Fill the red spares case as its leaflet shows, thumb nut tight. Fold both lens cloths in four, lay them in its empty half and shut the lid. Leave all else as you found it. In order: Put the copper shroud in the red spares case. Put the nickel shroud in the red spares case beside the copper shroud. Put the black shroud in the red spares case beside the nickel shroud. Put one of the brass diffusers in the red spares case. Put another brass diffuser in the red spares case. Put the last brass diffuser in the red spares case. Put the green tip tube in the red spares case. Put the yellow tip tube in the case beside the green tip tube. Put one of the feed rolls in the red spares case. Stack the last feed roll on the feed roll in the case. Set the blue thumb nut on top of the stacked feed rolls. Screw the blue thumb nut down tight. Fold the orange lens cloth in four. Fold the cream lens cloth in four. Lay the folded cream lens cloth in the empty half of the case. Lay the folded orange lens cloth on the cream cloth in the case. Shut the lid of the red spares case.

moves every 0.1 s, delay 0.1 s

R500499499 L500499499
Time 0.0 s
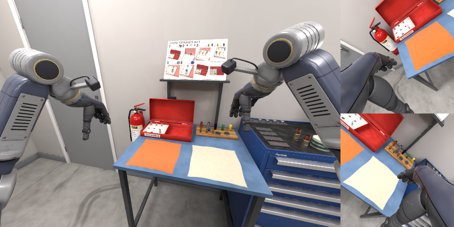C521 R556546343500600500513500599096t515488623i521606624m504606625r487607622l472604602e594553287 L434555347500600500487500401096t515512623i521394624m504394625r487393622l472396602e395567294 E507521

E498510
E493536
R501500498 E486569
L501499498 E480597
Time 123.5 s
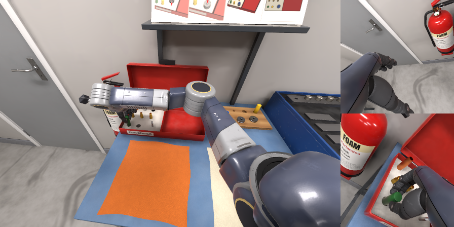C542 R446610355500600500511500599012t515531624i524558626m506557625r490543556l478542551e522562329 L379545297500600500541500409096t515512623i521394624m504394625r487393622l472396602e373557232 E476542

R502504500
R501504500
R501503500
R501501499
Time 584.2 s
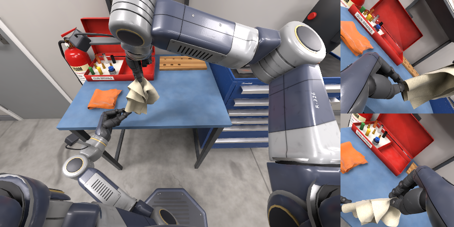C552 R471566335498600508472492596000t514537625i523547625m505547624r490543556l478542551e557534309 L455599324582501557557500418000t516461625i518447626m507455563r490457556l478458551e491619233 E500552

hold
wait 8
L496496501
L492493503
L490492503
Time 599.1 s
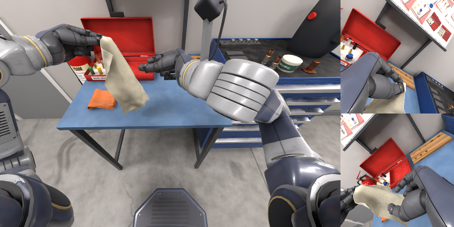C552 R483544320409528531536515592016t515525625i515568625m506543575r490540566l479539559e572573309 L453538338588526541542500409000t516461625i518447626m507455563r490457556l478458551e386593269 E500552

R491492497t500501500
R491496500
R492498502
R492498502
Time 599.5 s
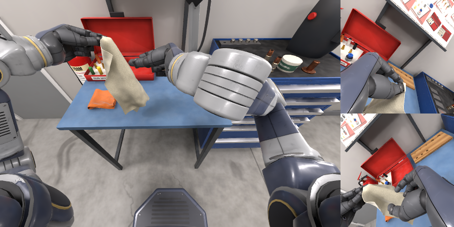C552 R479541319410528533538516591015t515525625i515568626m506543575r490540566l479539559e566568311 L453538338588526541542500409000t516461625i518447626m507455563r490457556l478458551e387593269 E500552

R492498503
R491498502 L501499499
R492498502
R492498502
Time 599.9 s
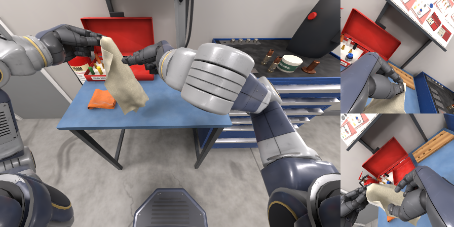C552 R474541321410528532538516591015t515525625i515568626m506543575r490540566l479539559e563567312 L453538338588526541542500409000t516461625i518447626m507455563r490457556l478458551e386593269 E500552

R492498502
R492497502
Re498495500
R499499499
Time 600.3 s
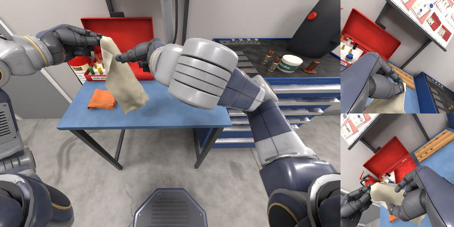C552 R470540322410528532538516591015t515525625i515568626m506543575r490540566l479539559e560566313 L453538338588526541542500409000t516461625i518447626m507455563r490457556l478458551e387593269 E500552

R498501500
R495502501
R493502502
R492502502
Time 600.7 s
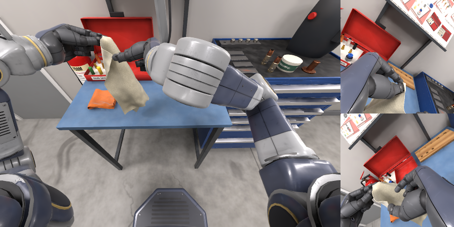C552 R469540323410528532538516591015t515525625i515568626m506543575r490540566l479539559e559565313 L453538338588526541542500409000t516461625i518447626m507455563r490457556l478458551e386593269 E500552

R493502502
R493502501
R493502501
R493502502
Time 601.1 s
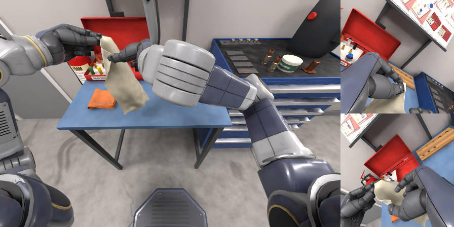C552 R465541324410528532537516591015t515525625i515568626m506543575r490540566l479539559e557565313 L453538338588526541542500409000t516461625i518447626m507455563r490457556l478458551e387593269 E500552

R493501502
R494501501
R497501500
hold
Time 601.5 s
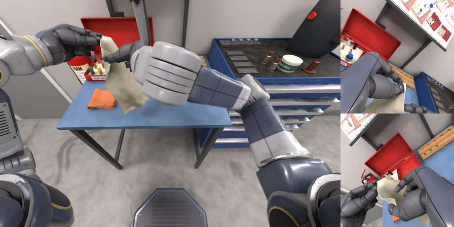C552 R461542325410528532537516591015t515525625i515568626m506543575r490540566l479539559e554566313 L453538338588526541542500409000t516461625i518447626m507455563r490457556l478458551e387593269 E500552

hold
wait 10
Rt500506500i500494500
hold
Rt500506500i501494500
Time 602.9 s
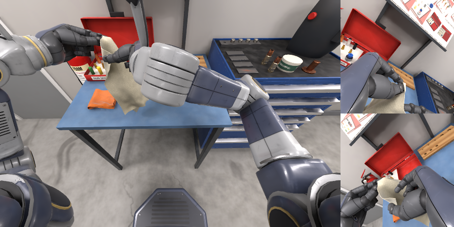C552 R461542325410528532538516591011t515528625i515566626m506543575r490540566l479539559e554566313 L453538338588526541542500409000t516461625i518447626m507455563r490457556l478458551e387593269 E500552

Rt500505500i501494500
Rt500505500i501494500
Rt500505500i500494500
Rt500505500i500494500
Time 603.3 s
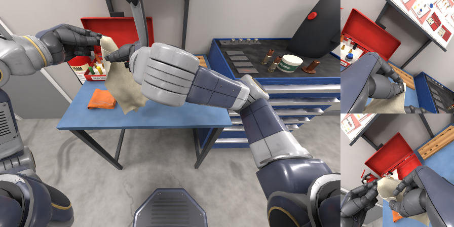C552 R461542325410528532538516591001t515534625i516558626m506543575r490540566l479539559e554566313 L453538338588526541542500409000t516461625i518447626m507455563r490457556l478458551e387593269 E500552

Rt500505500i501494500
Rt500505499i501495499
Rt500502499
Rt500507498i501492498m500500499r500500499l500500499
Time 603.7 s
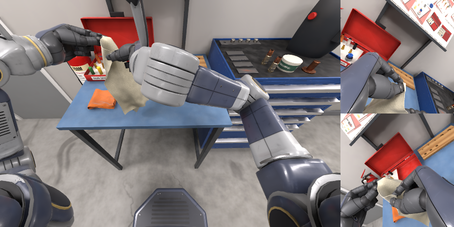C552 R461542325410528532538516591000t515539625i517553626m506543575r490540566l479539559e554566313 L453538338588526541542500409000t516461625i518447626m507455563r490457556l478458551e387593269 E500552

Rt501511497i502488496m500500497r500500497l501500497
Rt501512496i502487495
Rm500500497r500500497l501501497
Rm500500497r500500497l501500498
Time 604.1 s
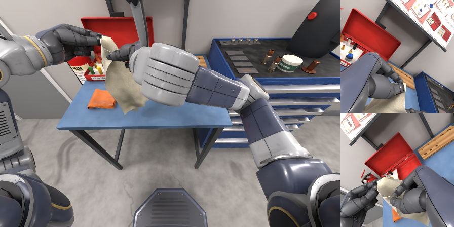C552 R461542325410528532538516591000t515540624i516553626m506543572r490540563l479539556e554566313 L453538338588526541542500409000t516461625i518447626m507455563r490457556l478458551e387593269 E500552

Rm500500497l500500498
Rm500500497r500500497l500500498
Rm500500497l500500498
Rm500500497r500501497l500501498
R506499504m500500497l500501498e508498499 L505499503
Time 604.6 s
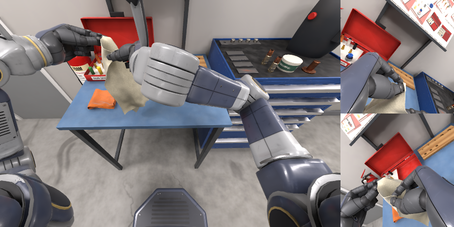C552 R461542325410528532538516591000t515540624i516552626m506543567r490540559l479540553e554566313 L453538338588526541542500409000t516461625i518447626m507455563r490457556l478458551e387593269 E500552

R512498510m500500497 L511499510
R517497513m500501498r500501499l500501499 L515499514
R518498514m500501498l500501499 L515500515
R517497514r499501499 L514499514e503495511
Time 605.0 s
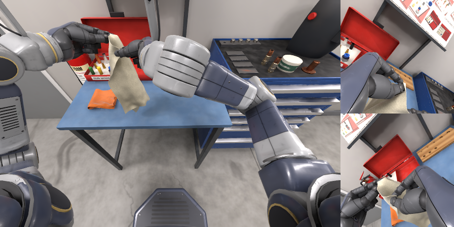C552 R467542331410528532537516591000t515540624i516552626m506544564r490542557l478541551e561568312 L457538343588526540542500409000t516461625i518447626m507455563r490457556l478458551e388591274 E500552

R516497514m500501499r499501499 L513499513
R516497513 L513499514
R517498514r500501499 L514499514
R517498514e517505495 L515500514
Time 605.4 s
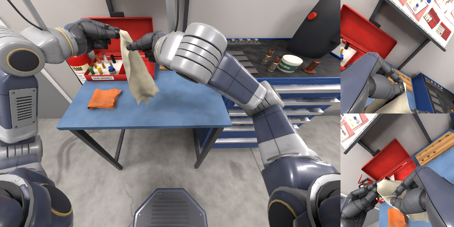C552 R474541337410528532537516591000t515540624i516552626m506545563r490542556l478542551e568571310 L463538350588526540542500409000t516461625i518447626m507455563r490457556l478458551e391588279 E500552

R517497514e516504495 L514499514
R516497514e514505495 L513499514
R516497514e512506495 L514499514
R516498513e514505494 L514499514
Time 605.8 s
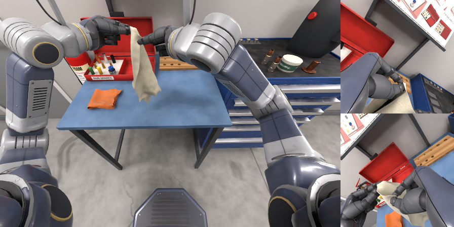C552 R479540343410528532538516591000t515540624i516552626m506545563r490543556l478542551e573572309 L468538356588526540542500409000t516461625i518447626m507455563r490457556l478458551e393587283 E500552

R517498513 L514499513
R512498509 L510500509
hold
R500499499 L500499499
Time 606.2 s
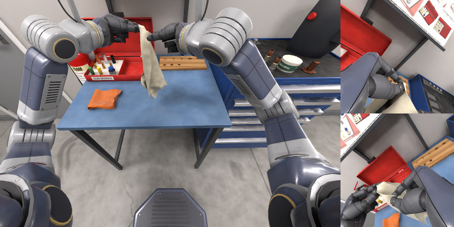C552 R485540348410528532537516591000t515540624i516552626m506545563r490543556l478542551e578574306 L473538361588526540542500409000t516461625i518447626m507455563r490457556l478458551e396585288 E500552

hold
hold
hold
hold
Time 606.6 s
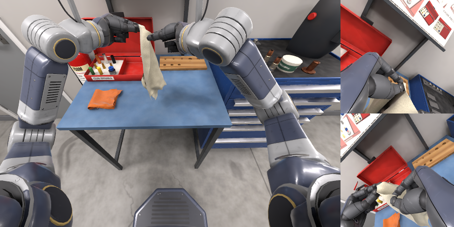C552 R485540348410528532538516591000t515540624i516552626m506545563r490543556l478542551e578574307 L473538361588526541542500409000t516461625i518447626m507455563r490457556l478458551e397585288 E500552

hold
hold
hold
hold
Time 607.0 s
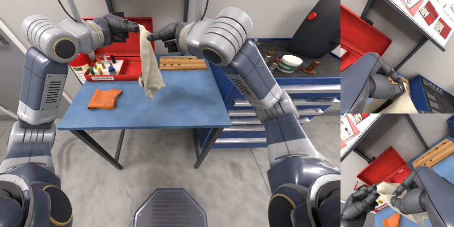C552 R485540348410528532538516591000t515540624i516552626m506545563r490543556l478542551e578574307 L473538361588526541542500409000t516461625i518447626m507455563r490457556l478458551e397585288 E500552

hold
hold
hold
hold
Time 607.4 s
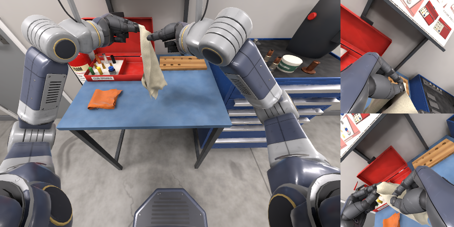C552 R485540348410528532538516591000t515540624i516552626m506545563r490543556l478542551e578574307 L473538361588526541542500409000t516461625i518447626m507455563r490457556l478458551e397585288 E500552

hold
hold
hold
hold
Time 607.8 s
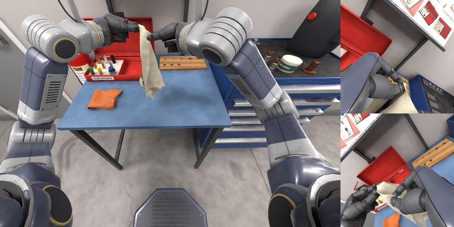C552 R485540348410528532538516591000t515540624i516552626m506545563r490543556l478542551e578574307 L473538361588526541542500409000t516461625i518447626m507455563r490457556l478458551e397585288 E500552

hold
hold
hold
hold
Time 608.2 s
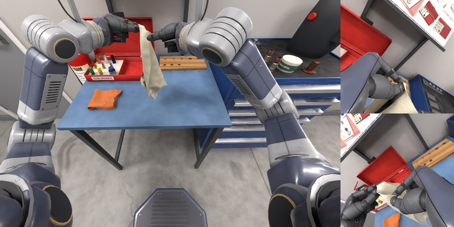C552 R485540348410528532538516591000t515540624i516552626m506545563r490543556l478542551e578574307 L473538361588526541542500409000t516461625i518447626m507455563r490457556l478458551e397585288 E500552

hold
hold
hold
hold
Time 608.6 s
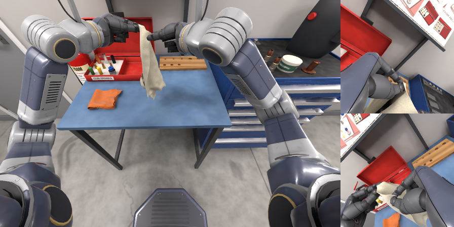C552 R485540348410528532538516591000t515540624i516552626m506545563r490543556l478542551e578574307 L473538361588526541542500409000t516461625i518447626m507455563r490457556l478458551e397585288 E500552

hold
hold
hold
hold
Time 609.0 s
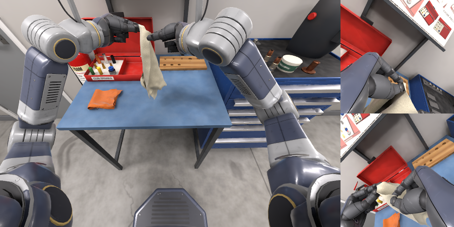C552 R485540348410528532538516591000t515540624i516552626m506545563r490543556l478542551e578574307 L473538361588526541542500409000t516461625i518447626m507455563r490457556l478458551e397585288 E500552

hold
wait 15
Lt501487495i501512495m500500501r500500501l500500501
Lt500494497i499504498m500501505r500502503
Lt500503499i498492501m500501509r500502506l501502505
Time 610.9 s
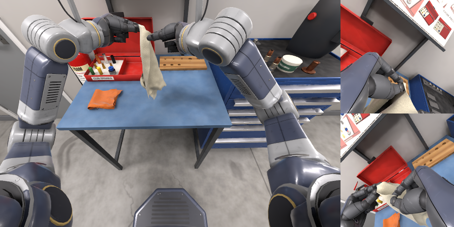C552 R485540348410528532538516591000t515540624i516552626m506545563r490543556l478542551e578574307 L473538361588526541542500409000t515462625i518448626m507455563r490457556l478458551e397585288 E500552

Lt500504499i498489501m500499508r500502509l501503508
Lt500504499i498487500m500500506
Li499491500m500500504
Li500497499
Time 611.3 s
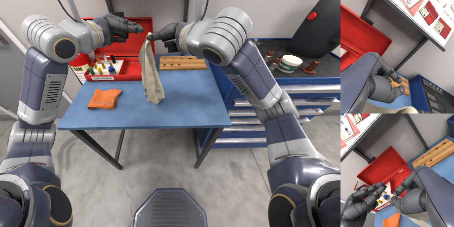C552 R485540348410528532538516591000t515540624i516552626m506545563r490543556l478542551e578574307 L473538361588526541542500409002t515465624i516441627m507455572r490460565l479461558e397585288 E500552

Li500501499
Lt500506500i499496499
hold
hold
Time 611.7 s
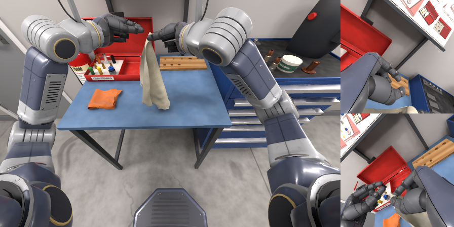C552 R485540348410528532538516591000t515540624i516552626m506545563r490543556l478542551e578574307 L473538361588526541542500409006t515468624i515438626m507456575r490460566l479461559e397585288 E500552

Li500498500
L498498497t500504500i500496500
L493497495i500497500
R501498499 L489496493
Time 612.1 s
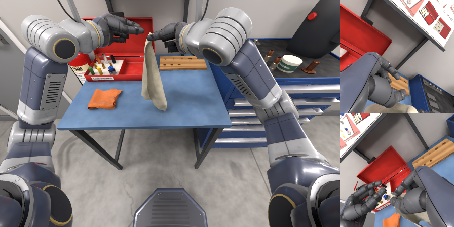C552 R485540348410528532538516591000t515540624i516552626m506545563r490543556l478542551e578574307 L472538361588526541542500409013t515473624i515433625m507456575r490460566l479461559e396585288 E500552

R502496500 L487496492
R503494501 L486497492
R504493501 L486497492e492501491
R504493500 L486497493e491501491
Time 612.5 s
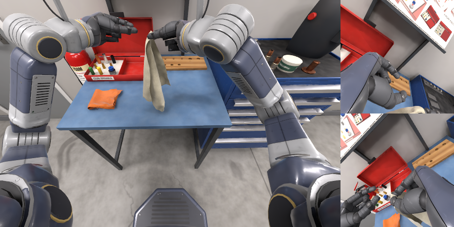C552 R485539349410528532537516591000t515540624i516552626m506545563r490543556l478542551e578574307 L467537358588526541542500409017t515476624i515431625m507456575r490460566l479461559e394586285 E500552

R503493500 L486496492e492501491
R503494501 L486496492
R503494501 L486496492
R503494501 L487502492500500499500
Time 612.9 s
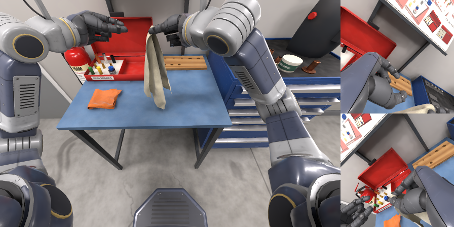C552 R487536350410528532537516591000t515540624i516552626m506545563r490543556l478542551e578572307 L460535355588526541542500409017t515476624i515431625m507456575r490460566l479461559e390586281 E500552

R502493501501500498500 L487512491501501498500
R501492501501500497500 L488518490502502498500
R500492501501499497500 L488520490502501498500
R500493501502499497500 L488520489501501498500
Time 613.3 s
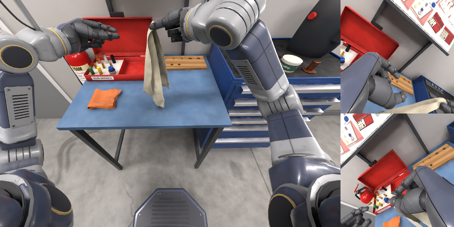C552 R487533351410530532538514592000t515540624i516552626m506545563r490543556l478542551e578568308 L453541351589523540541501409017t515476624i515431625m507456575r490460566l479461559e391597272 E500552

R501493501502500497500 L488520490501502498500e505525477
R501493501502500497500 L488520490501502498500e507524477
R500493501502499497500 L488520490501501498500e510525478
R500493501502499497500 L489521490501501498500e512524479
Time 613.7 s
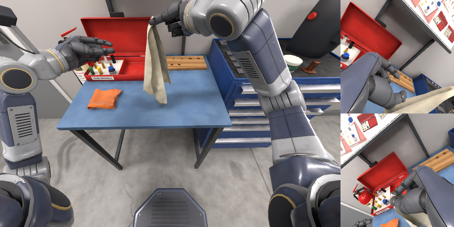C552 R487530352411533533538510592000t515540624i516552626m506545563r490543556l478542551e578566308 L448549348590519539539501408017t515476624i515431625m507456575r490460566l479461559e393605264 E500552

R501493502502500497500 L488521490502502498500e513523479
R501492502502500497500 L488520490502502498500e515521479
R500492501501500497500 L488520490501501498500
R501493501501499497500 L488520490501501498500
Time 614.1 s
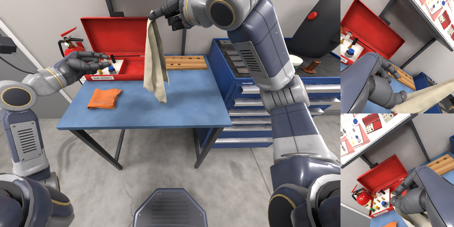C552 R487527353413537533537506593000t515540624i516552626m506545563r490543556l478542551e577562309 L443557344591515537537502407017t515476624i515431625m507456575r490460566l479461559e399615255 E500552

R501493501502499497500 L488520490501502498500
R501493502502500497500 L488520490501502498500
R501492502502500497500 L488520490501501498500
R501494500 L491515492501501498500
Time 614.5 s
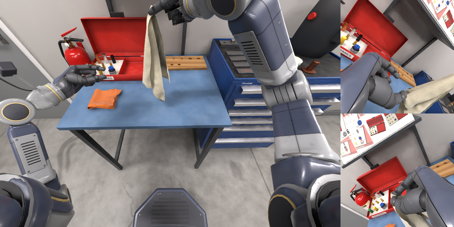C552 R487525354415540533537502593000t515540624i516552626m506545563r490543556l478542551e576559309 L438567340593512536536502407017t515476624i515431625m507456575r490460566l479461559e407623247 E500552

R501497499501500499500 L496507496
hold
hold
L501499499
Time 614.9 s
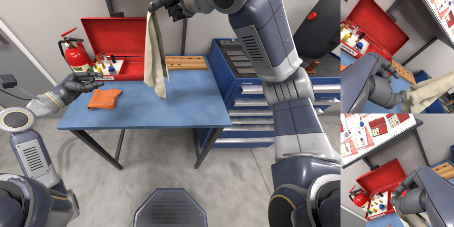C552 R487523355415542533537500593000t515540624i516552626m506545563r490543556l478542551e576557309 L435571338593509535535502406017t515476624i515431625m507456575r490460566l479461559e411626244 E500552

hold
hold
hold
hold
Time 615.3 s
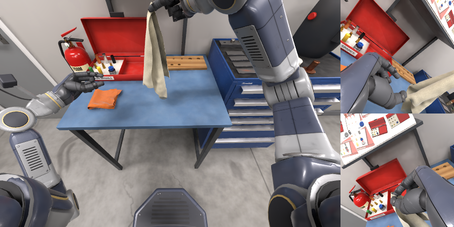C552 R487523355415542533537500593000t515540624i516552626m506545563r490543556l478542551e576557309 L435571338593510535535502406017t515476624i515431625m507456575r490460566l479461559e411626244 E500552

hold
hold
hold
hold
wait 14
